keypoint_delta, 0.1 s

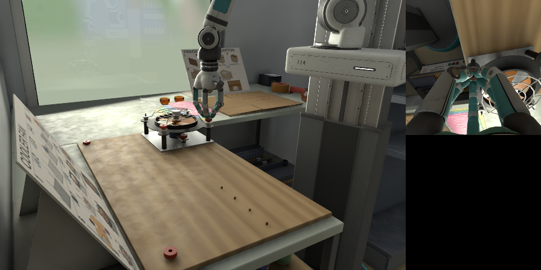R 23 301 1082, 0 100 0, -82 0 57, 12, tips 0 -14 147, 14 -5 147, 8 11 147, -9 11 146, -14 -4 147. Base. Camera 1243, 0 33 94, 100 -1 0

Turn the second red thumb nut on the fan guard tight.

R500500501506499512495500484t500500500i500500500m499500500r500500500l501500500
